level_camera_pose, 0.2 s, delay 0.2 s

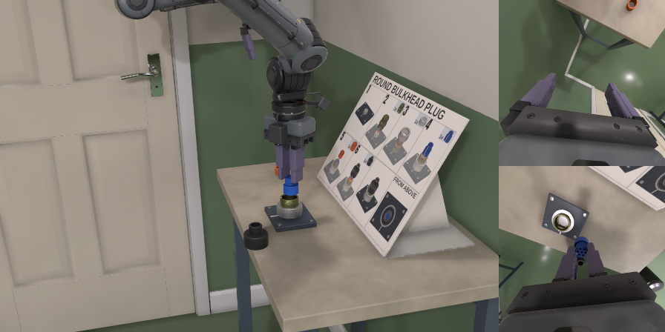R 64 452 1099, 0 100 -1, 73 0 -68, 23. L 40 307 1696, 21 98 -7, -88 16 -44, 94. Base. Camera 584, -2 37 93, 100 4 0
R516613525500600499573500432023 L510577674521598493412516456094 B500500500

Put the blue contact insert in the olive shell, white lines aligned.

R516615535500600500599500483011
